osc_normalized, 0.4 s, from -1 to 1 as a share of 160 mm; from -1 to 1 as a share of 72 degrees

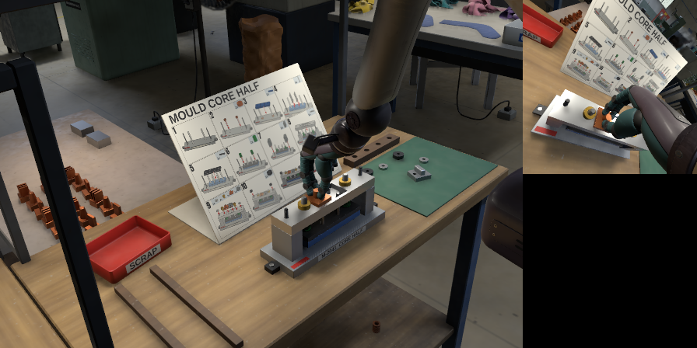R 540 139 126, 2 1 -100, 100 6 2, 7, tips 14 35 125, 24 57 126, 6 57 125, -10 43 56, -22 42 51. Base. Camera -212 664 702, 76 -41 -50, -50 -87 -6

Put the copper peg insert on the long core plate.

[-0.006, -0.005, -0.038, 0.000, 0.000, 0.000, 1.00, 0.000, 0.000, 0.000, 0.000, 0.000, 0.000, 0.000, 0.000, 0.000, 0.000, 0.000, 0.000, 0.000, 0.000, 0.000, 0.000, 0.000, 0.000]
